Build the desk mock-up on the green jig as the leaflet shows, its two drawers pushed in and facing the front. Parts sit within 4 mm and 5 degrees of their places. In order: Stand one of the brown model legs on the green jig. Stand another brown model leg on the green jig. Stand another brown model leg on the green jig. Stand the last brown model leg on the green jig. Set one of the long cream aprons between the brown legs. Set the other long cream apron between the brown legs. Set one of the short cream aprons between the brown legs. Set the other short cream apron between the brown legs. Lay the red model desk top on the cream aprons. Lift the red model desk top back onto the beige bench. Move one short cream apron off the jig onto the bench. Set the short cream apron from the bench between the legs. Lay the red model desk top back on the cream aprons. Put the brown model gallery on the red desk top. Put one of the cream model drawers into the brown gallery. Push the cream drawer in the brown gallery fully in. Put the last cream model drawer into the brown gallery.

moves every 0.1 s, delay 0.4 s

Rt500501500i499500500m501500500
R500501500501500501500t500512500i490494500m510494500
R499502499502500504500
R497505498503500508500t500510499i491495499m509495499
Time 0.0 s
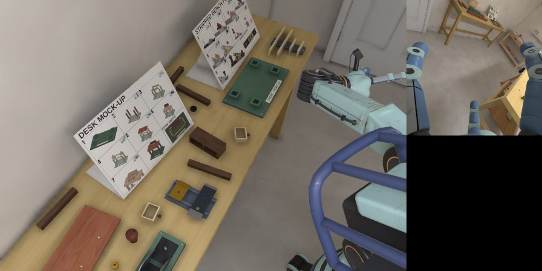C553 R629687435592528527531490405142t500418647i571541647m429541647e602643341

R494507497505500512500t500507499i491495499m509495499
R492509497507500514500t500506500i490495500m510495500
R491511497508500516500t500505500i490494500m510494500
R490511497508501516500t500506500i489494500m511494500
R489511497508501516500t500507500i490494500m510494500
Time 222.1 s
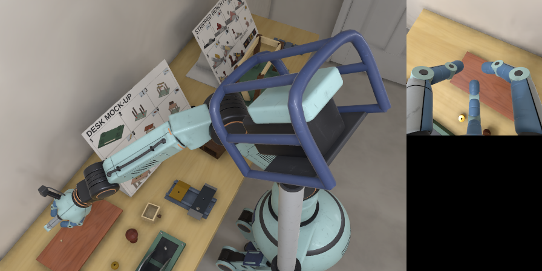C553 R397741354434574488536545582021t500477644i514508643m486508643e516661386

B489467499
B488465499
B488465499
B489465499
B490467499
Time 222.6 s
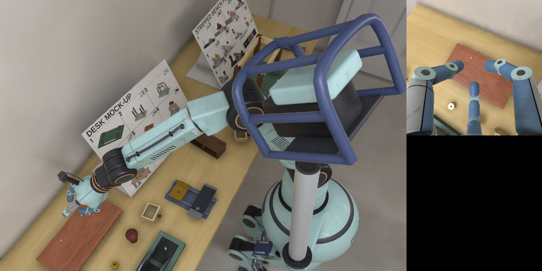C553 R409741366434574488536545582038t500473647i523513646m476514646e528661398

B490470499
B491474499
B492478499
B494482499
B496488500
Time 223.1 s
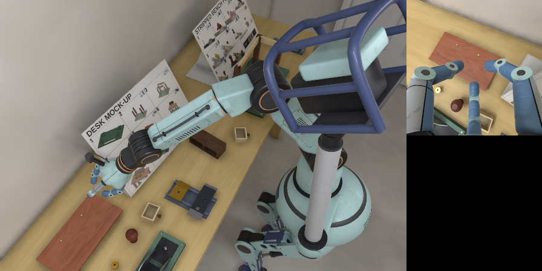C553 R423741381434574489537545581039t500473647i523513646m476514646e542661411

B498494500
hold
hold
hold
hold
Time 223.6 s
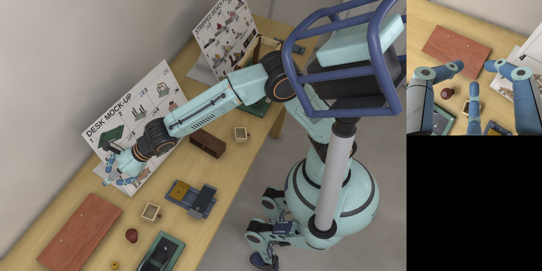C553 R431741388434574489537545581039t500473647i523513646m476514646e549660418

R503500503502498500500
R507500506504496499500
R513500511508493498500
R518500515511491498500
R520500517513489498500
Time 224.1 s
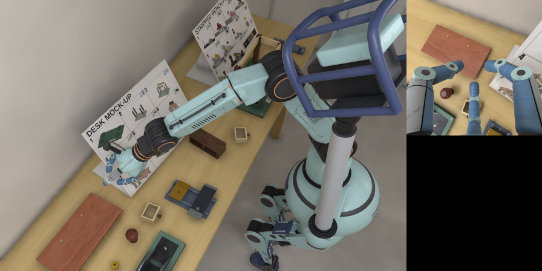C553 R430741388434574489537545582039t500473647i523513646m476514646e549660418

R521501518513488497500
R521501519513488496500
R522501520514487496500
R522501520513487496500
R521501520513488496500
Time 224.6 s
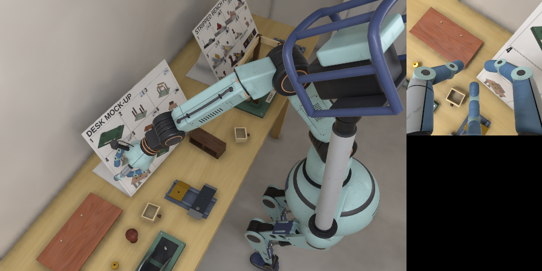C553 R440741397438578493521525594039t500473647i523513646m476514646e555656421

R521500520513488496500
R522501520513487496500
R522501520513487496500
R522501520512487495500
R521501520512487495500
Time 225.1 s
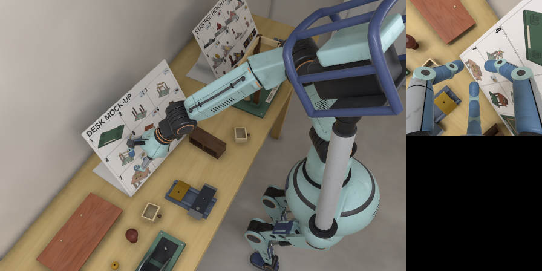C553 R452742408444583499498500600039t500473647i523513646m476514646e563651424

R521500521512487495500
R521500521512487495500
R521501522512487495500
R521501523512487495500
R520502522511487495500
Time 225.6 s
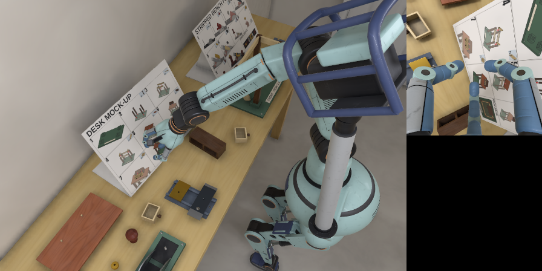C553 R463743418449586505475480595039t500473647i523513646m476514646e572648427

R520502522511487495500
R520501523511486494500
R519501523511487494500
R519502523511487494500
R519502523511487493500
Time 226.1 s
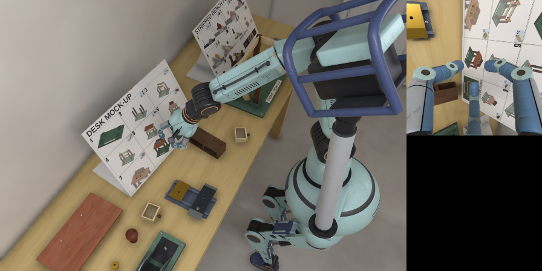C553 R474743431454588512450463578039t500473647i523513646m476514646e580646429

R520502525511487493500
R519502525511486493500
R519502524511487493500
R519501523510487493500
R519501524510487492500
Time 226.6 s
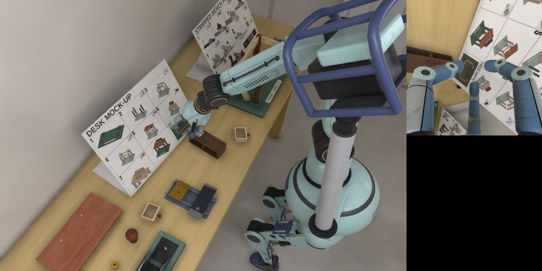C553 R485744444460590520428456554039t500473647i523513646m476514646e586644430

R519500524511487491500
R519500523510487491500
R520500523510487491500
R520500524510487491500
R520499524509487490500
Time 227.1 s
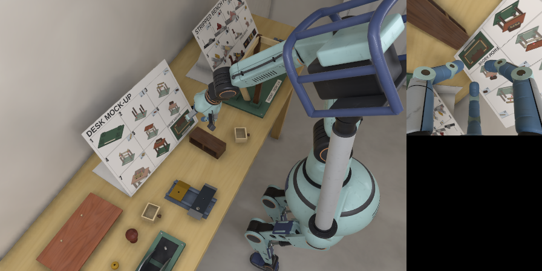C553 R496745458466590528412459524039t500473647i523513646m476514646e591643429

R519499523509488490500
R519499523509488490500
R520498523508487490500
R520498523508487489500
R519498522508488489500
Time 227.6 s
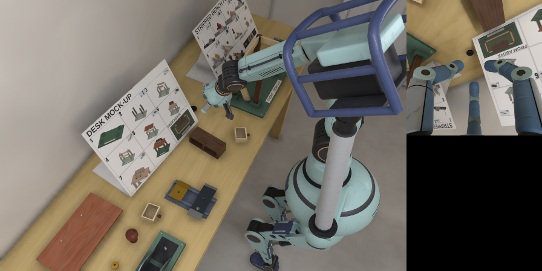C553 R508745473474589537404475491039t500473647i523513646m476514646e594643428

R519497521508488488500
R519497521507488488500
R519498521506488488500
R518498521506488487500
R517498520506488487500
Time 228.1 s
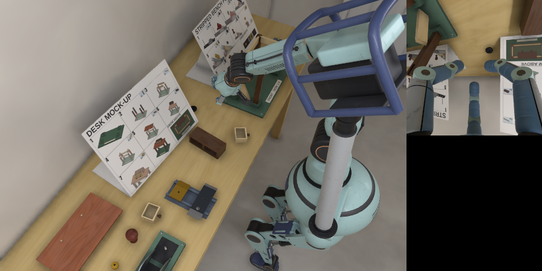C553 R519744485481587545406498465039t500473647i523513646m476514646e597642426

R517498519506489487500
R518497518505489487500
R518497518505488486500
R517497517505488486500
R516498516504489486500
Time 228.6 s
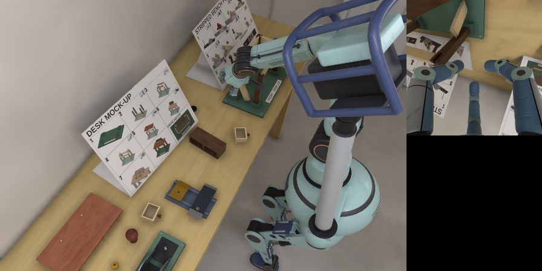C553 R528743496490586550418521447039t500473647i523513646m476514646e596642425

R515497515503490487500
R515497515503490487500
R511498511503493490500
R507498507502496494500
R503499503
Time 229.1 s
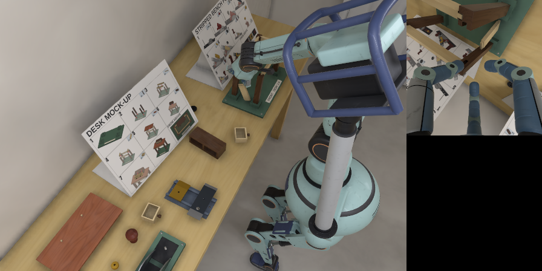C553 R538741506500582557442546433039t500473647i523513646m476514646e595642425

hold
R500500500500500500500
hold
hold
R500503500
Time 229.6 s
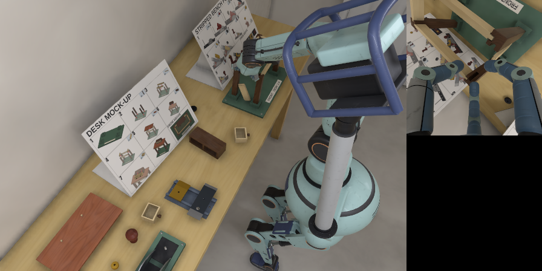C553 R542740510504581559452554430039t500473647i523513646m476514646e594643426

R501506499501499501500
R501512499501499502500
R502517499501499502500
R502519499
R501520499
R500520500
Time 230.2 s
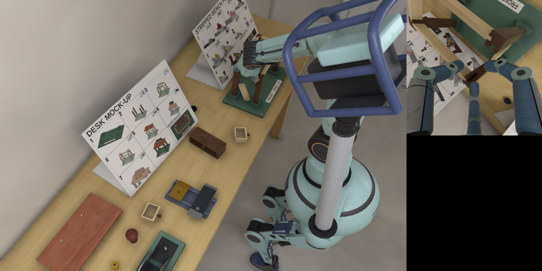C553 R542744510502580560452553430039t500473647i523513646m476514646e594643426

R500521500
R500520500500500501500
R500520500
R500520500
R499518500
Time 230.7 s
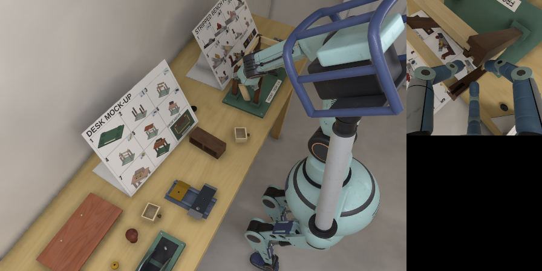C553 R542754510501580560452554430039t500473647i523513646m476514646e588644431

R500514500
R500508500
R500504499
hold
R500500500
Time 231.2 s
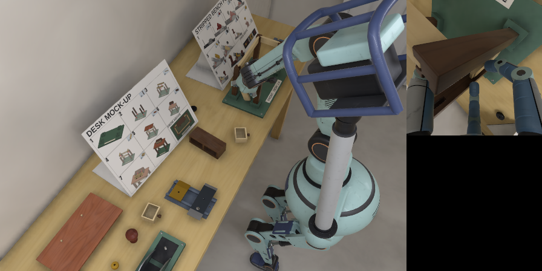C553 R542764510501580560452553430039t500473647i523513646m476514646e582646436

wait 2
R500501500
R500503500
R500506499
R500508499
R500510499
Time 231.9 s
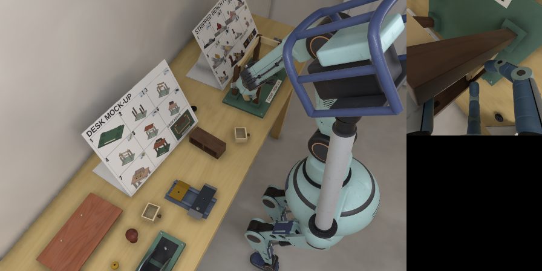C553 R542765510501580560452553430039t500473647i523513646m476514646e581646437

R500511500
R500511500
R500511500
R500510500
R500509500
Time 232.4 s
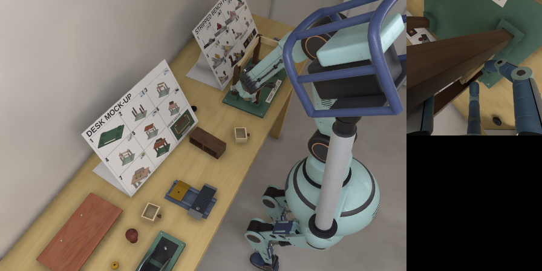C553 R542770509501580560452553430039t500473647i523513646m476514646e578648440

R500507500
R500504500
hold
hold
hold
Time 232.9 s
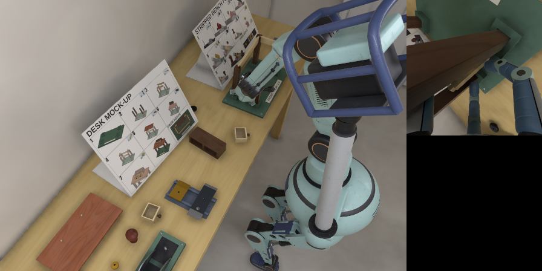C553 R542775510501580560452553430039t500473647i523513646m476514646e574650443

R500500499
Rt500506500i496498500m504498500
hold
Rt500506500i496498500m504497500
Rt500506500i496498500m504497500
Rt500506500i496498500m504497500
Rt500506500i496498500m504498500
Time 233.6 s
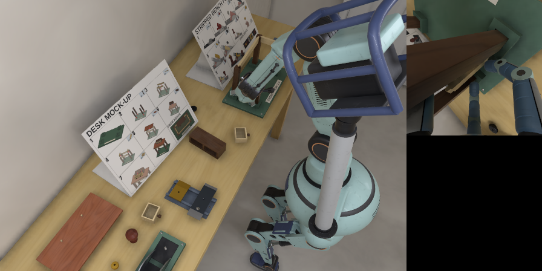C553 R542775509501580560452553430034t500476647i522512646m478513647e574650443

Rt500506500i496497500m505498500
Rt500502500i496497500m505498500
Rt500500499i500499500m505497500
Rt500505498i496498498m504497498
Rt500509497i492496496m507495496
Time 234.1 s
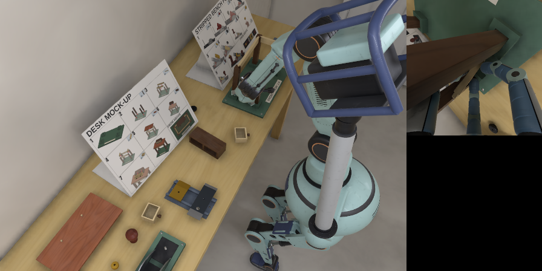C553 R542775509501580560452553430019t500485647i516510647m484510647e574650443

Rt500511496i489494495m509494494
Rm509494494
Ri494496496m509493494
Ri496497497m508492494
Rm508492495
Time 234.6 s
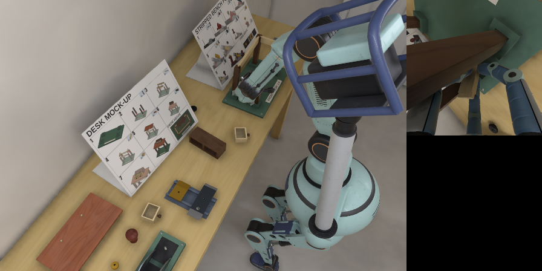C553 R542775509501580560452553430011t500489646i512507646m488508646e574650443

hold
hold
R500497500
R500492500t500508496i495498498m507491495
R500485500
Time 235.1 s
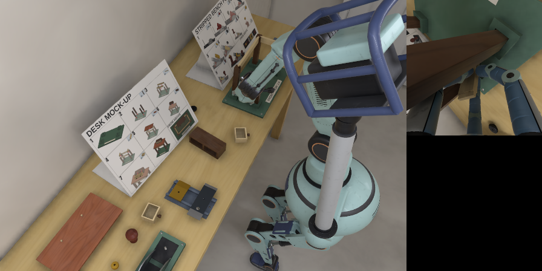C553 R542775509501580560452553430008t500490646i510506644m489508645e574650443

R500479500
R500477500
R500476500
R500475500
R500475500
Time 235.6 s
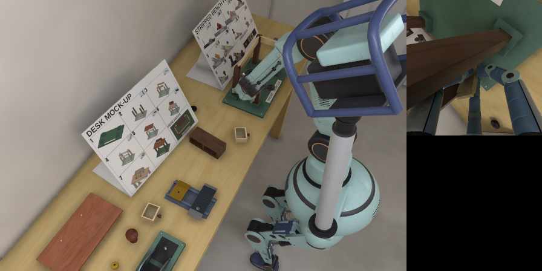C553 R542769509501580560452553430007t500490646i509506644m489508645e578647439

R500476500
R500475501t499509495i496499498
R500476501
R500479500
R499484500t499509495i497498498m506492495
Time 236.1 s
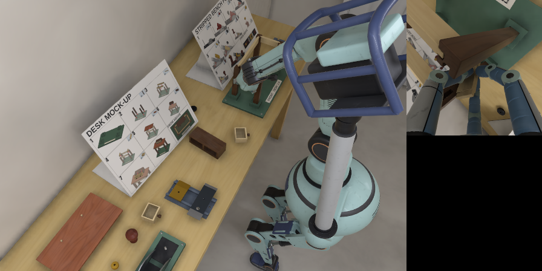C553 R542756509501580560452553430007t500490646i509506644m489508645e588644431

R500490500
R500495500
Rt499509495i498498499m508491495
hold
hold
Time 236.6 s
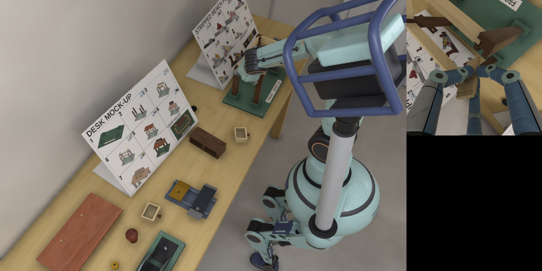C553 R542746509501580560452553430008t500490646i509507644m488508645e594643426

R499496498
R497492495
R495485491
R493481487500500499500
R494486485499498495500
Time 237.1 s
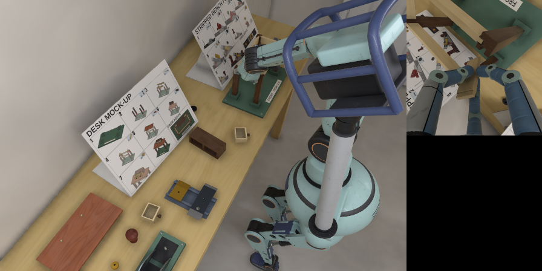C553 R542744508501580560452553430008t500490646i509507644m488508645e594643426

R495494484498495492500
R496503484497493489500
R497509484497491486500
R497512484496490485500
R497512484496491485500
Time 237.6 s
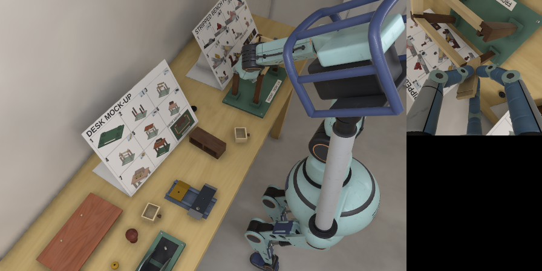C553 R539738501505580559460556427008t500490646i509507644m488508645e599642424

R497511484496491485500
R496511484496490485500
R495511483496490485500t499509495i498499499m507491495
R495510483496491485500
R495510483495491485500
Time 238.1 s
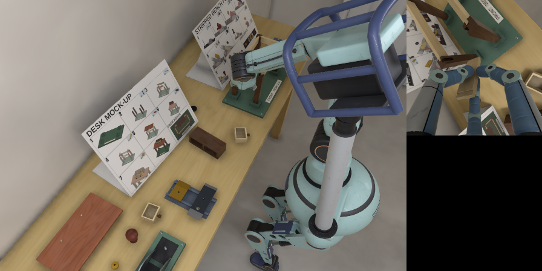C553 R538743493516581556487558420008t500490646i509507644m488508645e593643428

R496510482495490486500
R495509482496490486500
R495509481496490485500
R494509481495491485500
R494509480495491485500
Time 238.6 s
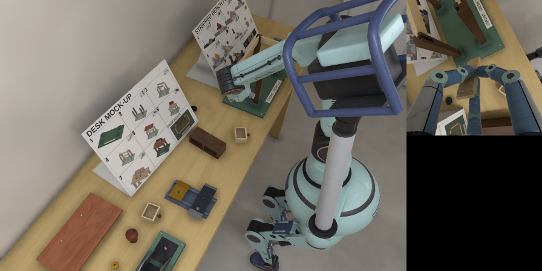C553 R536749483528579555518551416008t500490646i509507644m488508645e583645431

R494508480496490486500
R495509480496490486500
R495509480496491486500
R494508479496490486500
R494508478496490486500
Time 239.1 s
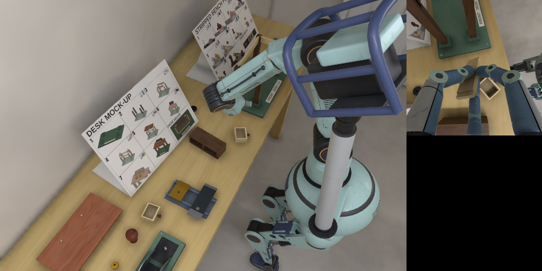C553 R533754471541572556549534420008t500490646i509507644m488508645e572648432

R495508478497490486500t499508495i499499500
R495508478497490486500
R494509477497490485500
R494509476497490485500
R495509476497489486500
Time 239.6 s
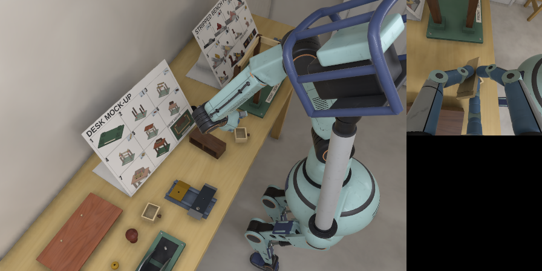C553 R531758460547565560569515429008t500490646i509507645m488508645e560654428

R496510476497489486500
R496510476497490486500
R495510476497490486500
R495511477497490486500
R495513479497489486500
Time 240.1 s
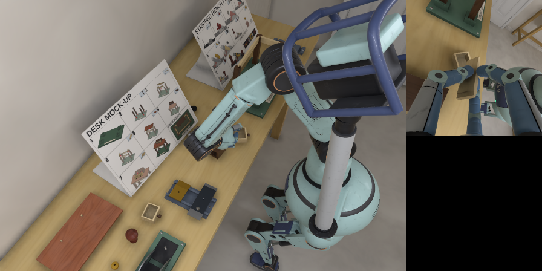C553 R528762447551554567583491445008t500490645i509507645m488508645e548661421

R495515481497489486500
R494518485497490487500
R494520490498492487500
R496517494499494490500
R498511497499496494500
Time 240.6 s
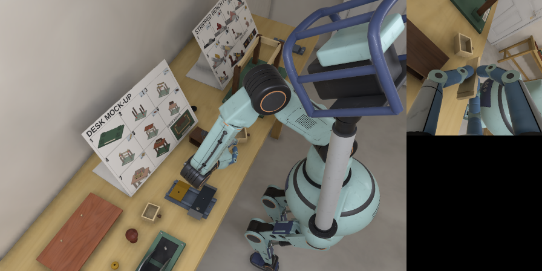C553 R525769435549544575586465463008t500490645i509507645m488508645e538670411

R499505499
hold
hold
R500502500
R501504500500500499500
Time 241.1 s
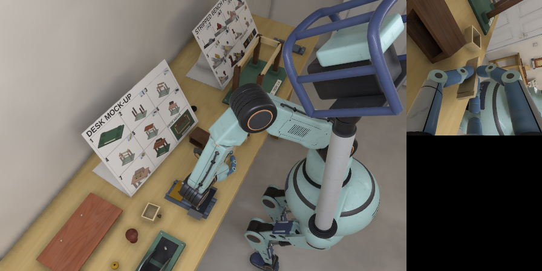C553 R523776432548537579583451473008t500490645i509507645m488508645e532678406

R501507499500500498500
R501510499500500498500
R501511499500501498500
R501511499500501498500
R501509499500500498500t499509496i499498499
R501505499
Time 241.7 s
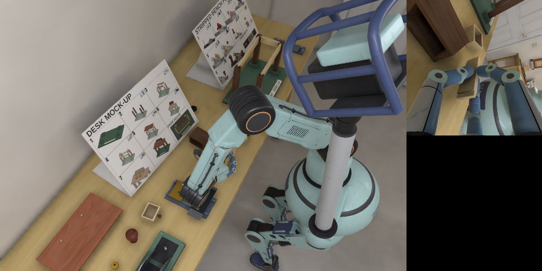C553 R524778432549537579582450473008t500490645i509507645m488508645e530681405

R501502500500500499500
Rt499506497m506493497
R500500500t500502499i500499500m502498499
Rt500499500i501501500m499500500
Rt500498500i502501500m498501500
